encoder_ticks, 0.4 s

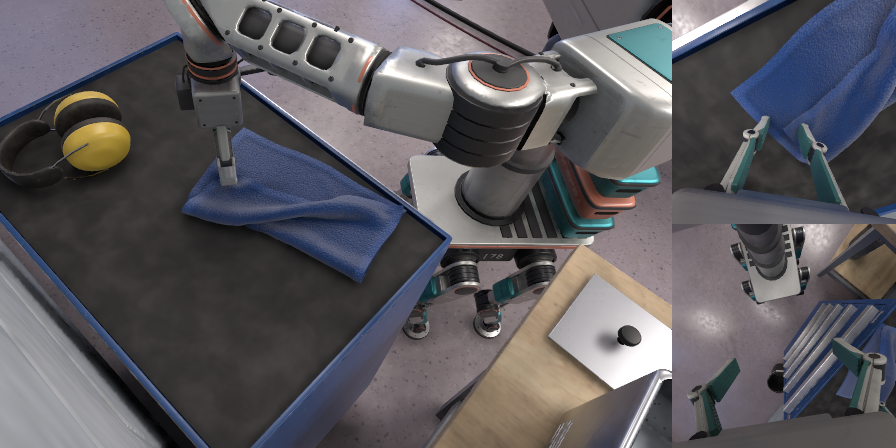R joints 118 10 -84 107 -97 112 -118, 342 12 1183, 0 0 -100, 0 100 0, 144. L joints 93 24 -95 58 128 -109 78, 691 258 986, -1 3 -100, -17 99 3, 50. Torso joints 326. Camera 600 776 1596, -11 -54 -83, -99 5 10
3394,2166,1097,3270,947,3327,710,144,3105,2323,969,2704,3502,813,2935,50,326

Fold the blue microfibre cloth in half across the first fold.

3394,2166,1097,3269,947,3327,709,144,3101,2346,979,2718,3502,822,2922,40,326
